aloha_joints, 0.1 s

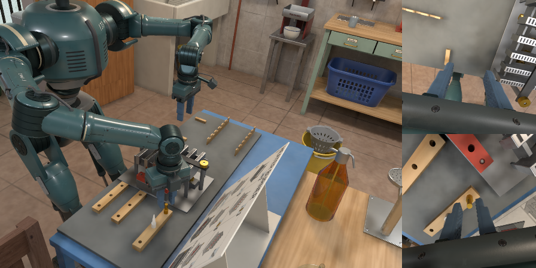R joints 90 30 -106 74 -85 75 73, 552 -184 76, -1 0 -100, 50 86 0, 23. L joints 92 36 -90 109 -88 91 -108, 423 118 168, 0 0 -100, 0 -100 0, 50. Torso joints 389. Base. Camera 901 -760 759, -35 75 -56, 87 48 10
[1.606, 0.637, -1.574, 1.894, -1.539, 1.580, -1.886, 0.45, 1.579, 0.526, -1.851, 1.288, -1.478, 1.311, 1.274, 0.21, 0.389, 0.000, 0.000, 0.000]

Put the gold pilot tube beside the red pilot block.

[1.606, 0.637, -1.574, 1.894, -1.539, 1.580, -1.886, 0.45, 1.565, 0.520, -1.856, 1.281, -1.491, 1.295, 1.275, 0.21, 0.389, 0.000, 0.000, 0.000]
